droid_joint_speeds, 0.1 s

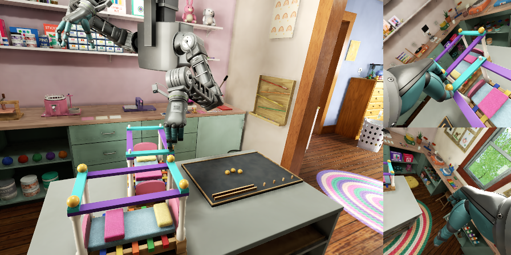R joints 112 15 -91 92 -104 85 -102, 544 49 517, 0 0 -100, 100 0 0, 96, tips 15 -12 123, 21 106 124, 4 106 125, -13 107 122. L joints 13 36 10 96 17 -81 28, 552 540 235, 0 0 -100, -81 -58 0, 8, tips 16 -30 124, 15 -63 125, 7 -44 65, -10 -43 57. Torso joints 604. Base. Camera 1006 909 507, -79 -51 -34, -56 82 6

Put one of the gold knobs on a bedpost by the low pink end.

[0.00, 0.00, 0.00, 0.00, 0.00, 0.00, 0.00, 0.00, 0.000, 0.000, 0.000, 0.000, 0.000, 0.000, 0.000, 0.000, 0.000, 0.000, 0.000, 0.000, 0.00, 0.00, 0.00, 0.00, 0.00, 0.00, 0.00, 0.92, -0.004, 0.030, 0.005, 0.000, -0.026, 0.005, 0.000, 0.000, 0.000, 0.000, 0.011, 0.000, 0.000, 0.000, 0.000, 0.00]
